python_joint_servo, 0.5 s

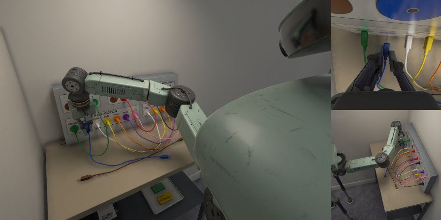R joints 19 105 -84 82 89 -94 58, 812 210 98, 27 -6 -96, 8 -99 8, 12. Torso joints 610. Base. Camera 122 272 529, 74 -49 -46, -52 -85 7
arm.servo_j([0.338, 1.834, -1.462, 1.436, 1.550, -1.645, 1.010])
arm.gripper.move(0.012)
torso.move(0.610)
base.move(0.000, 0.000, 0.000)

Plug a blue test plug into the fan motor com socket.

arm.servo_j([0.336, 1.834, -1.462, 1.426, 1.550, -1.646, 1.002])
arm.gripper.move(0.000)
